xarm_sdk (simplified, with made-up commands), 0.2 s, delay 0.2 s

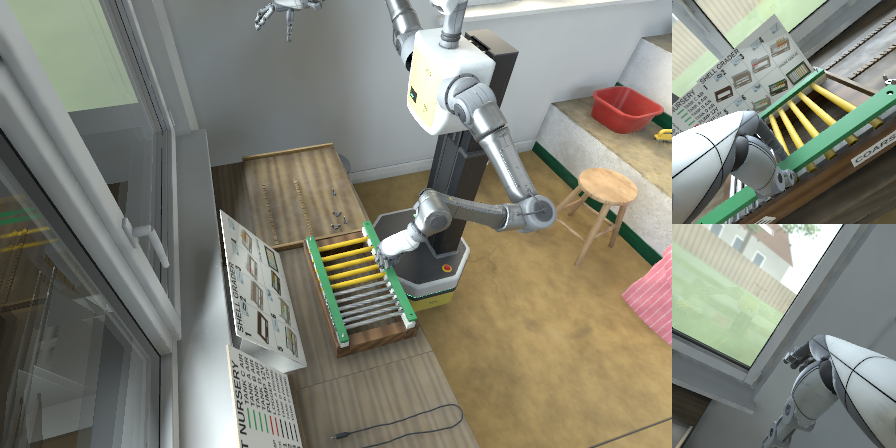R 589 -353 493, 43 0 -90, 89 -15 43, 104, tips 9 -10 133, 25 112 135, 7 113 135, -11 113 131. L 434 524 111, 1 0 -100, -100 1 -1, 7, tips 16 -36 134, 16 -69 135, 7 -48 68, -11 -47 60. Base. Camera 810 1207 1101, -20 -66 -73, -96 28 0
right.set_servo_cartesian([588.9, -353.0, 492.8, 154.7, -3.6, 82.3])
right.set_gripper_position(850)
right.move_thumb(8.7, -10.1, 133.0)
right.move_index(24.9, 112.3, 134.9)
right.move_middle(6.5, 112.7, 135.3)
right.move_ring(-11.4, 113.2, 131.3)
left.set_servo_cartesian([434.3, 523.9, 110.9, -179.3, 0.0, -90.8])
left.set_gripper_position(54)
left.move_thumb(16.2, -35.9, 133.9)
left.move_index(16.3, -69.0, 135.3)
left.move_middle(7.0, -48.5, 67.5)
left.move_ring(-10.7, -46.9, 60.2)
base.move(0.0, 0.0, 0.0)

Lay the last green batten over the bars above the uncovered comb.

right.set_servo_cartesian([588.9, -353.2, 492.8, 154.7, -3.7, 82.3])
right.move_thumb(8.8, -9.9, 133.1)
right.move_index(24.9, 112.2, 134.9)
right.move_middle(6.5, 112.7, 135.4)
right.move_ring(-11.4, 113.0, 131.4)
left.set_servo_cartesian([434.0, 523.4, 102.8, -179.3, 0.0, -90.8])
left.set_gripper_position(0)
left.move_thumb(18.2, -74.9, 114.8)
left.move_index(25.3, -27.0, 112.3)
left.move_ring(-10.7, -47.0, 60.2)
base.move(0.0, -0.1, 0.0)
